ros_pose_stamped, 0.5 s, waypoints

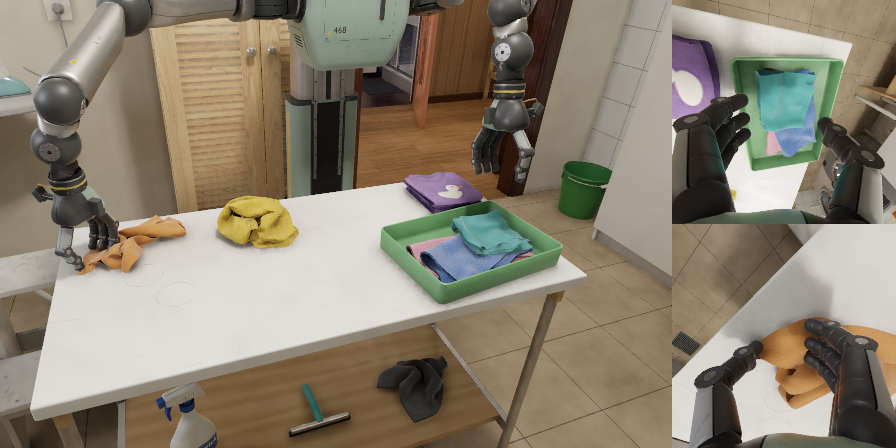R 414 -710 819, -3 2 -100, -77 64 3, 47, tips 0 -33 145, 23 31 147, 0 32 146, -23 31 147. L 627 106 966, 20 -1 -98, 98 1 20, 79, tips 0 49 145, 23 -48 146, 0 -48 146, -23 -48 146. Base. Camera 1327 -592 1374, -78 36 -51, 40 92 3
right_pose: {position: {x: 0.4138, y: -0.7101, z: 0.8191}, orientation: {x: 0.427, y: -0.904, z: -0.013, w: 0.009}}
right_gripper: {position: 0.0472}
right_thumb: {thumb_x: 0.0000, thumb_y: -0.0334, thumb_z: 0.1449}
right_index: {index_x: 0.0230, index_y: 0.0311, index_z: 0.1467}
right_middle: {middle_x: 0.0000, middle_y: 0.0315, middle_z: 0.1465}
right_ring: {ring_x: -0.0230, ring_y: 0.0311, ring_z: 0.1467}
left_pose: {position: {x: 0.6271, y: 0.1058, z: 0.9664}, orientation: {x: 0.700, y: 0.707, z: 0.070, w: 0.075}}
left_gripper: {position: 0.0793}
left_thumb: {thumb_x: 0.0000, thumb_y: 0.0492, thumb_z: 0.1448}
left_index: {index_x: 0.0230, index_y: -0.0480, index_z: 0.1463}
left_middle: {middle_x: 0.0000, middle_y: -0.0478, middle_z: 0.1460}
left_ring: {ring_x: -0.0230, ring_y: -0.0481, ring_z: 0.1462}
base: {forward: 0.0000, left: 0.0000, turn_left: 0.000}

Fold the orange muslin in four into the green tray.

right_pose: {position: {x: 0.4133, y: -0.7103, z: 0.8174}, orientation: {x: 0.427, y: -0.904, z: -0.018, w: 0.012}}
right_gripper: {position: 0.0212}
right_thumb: {thumb_x: 0.0000, thumb_y: -0.0161, thumb_z: 0.1412}
right_index: {index_x: 0.0230, index_y: 0.0202, index_z: 0.1450}
right_middle: {middle_x: 0.0000, middle_y: 0.0216, middle_z: 0.1447}
right_ring: {ring_x: -0.0230, ring_y: 0.0209, ring_z: 0.1449}
left_pose: {position: {x: 0.6272, y: 0.1056, z: 0.9665}, orientation: {x: 0.700, y: 0.707, z: 0.070, w: 0.075}}
left_gripper: {position: 0.0795}
left_thumb: {thumb_x: 0.0000, thumb_y: 0.0497, thumb_z: 0.1448}
left_index: {index_x: 0.0230, index_y: -0.0484, index_z: 0.1462}
left_middle: {middle_x: 0.0000, middle_y: -0.0481, middle_z: 0.1460}
left_ring: {ring_x: -0.0230, ring_y: -0.0484, ring_z: 0.1462}
base: {forward: 0.0000, left: -0.0001, turn_left: 0.000}
